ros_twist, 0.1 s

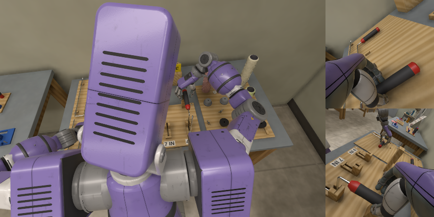R 508 -208 144, -11 -3 -99, -3 100 -2, 33, tips 15 21 124, 23 70 126, 6 70 125, -10 42 58. L 409 325 24, 0 0 -100, -100 -1 0, 27, tips 15 -25 125, 23 -67 126, 7 -65 126, -10 -40 66. Base. Camera -21 -78 861, 55 -1 -84, -10 -99 -6

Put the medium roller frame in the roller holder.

right_twist: {linear: {x: 0.023, y: 0.090, z: 0.208}, angular: {x: -0.04, y: -0.05, z: -0.38}}
right_gripper: {position: 0.057}
right_thumb: {thumb_x: 0.000, thumb_y: 0.000, thumb_z: 0.000}
right_index: {index_x: 0.005, index_y: 0.023, index_z: -0.004}
right_middle: {middle_x: 0.000, middle_y: 0.017, middle_z: 0.003}
right_ring: {ring_x: 0.000, ring_y: 0.003, ring_z: 0.014}
left_twist: {linear: {x: 0.000, y: 0.000, z: 0.000}, angular: {x: 0.00, y: 0.00, z: 0.00}}
left_gripper: {position: 0.008}
left_thumb: {thumb_x: 0.000, thumb_y: -0.019, thumb_z: 0.000}
left_index: {index_x: 0.000, index_y: 0.021, index_z: 0.000}
left_middle: {middle_x: 0.000, middle_y: -0.016, middle_z: -0.003}
left_ring: {ring_x: 0.000, ring_y: 0.000, ring_z: 0.000}
cmd_vel: {linear: {x: 0.000, y: 0.000}, angular: {z: 0.00}}
